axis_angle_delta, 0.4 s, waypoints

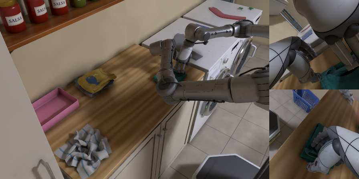R 569 -105 67, 5 -27 -96, -2 96 -27, 50, tips 13 17 134, 25 83 135, 7 83 135, -11 84 132. L 675 -111 67, 5 -28 -96, -2 96 -28, 50, tips 13 -18 134, 25 -84 136, 7 -84 135, -11 -84 131. Base. Camera 54 969 915, 49 -56 -67, -76 -65 0

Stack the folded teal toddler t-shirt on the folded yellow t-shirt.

right position: 0.0 0.6 1.0; rotation: 0.87 -0.48 0.11 8.5; gripper: 4.9; thumb: 0.0 0.0 0.0; middle: 0.0 0.0 0.0; ring: 0.0 0.0 0.0
left position: -0.1 0.9 1.0; rotation: 0.87 -0.48 0.05 8.4; gripper: 4.9; thumb: 0.0 0.0 0.0; index: 0.0 0.0 0.0; middle: 0.0 0.0 0.0; ring: 0.0 0.0 0.0
base: 0.0 0.0 0.0
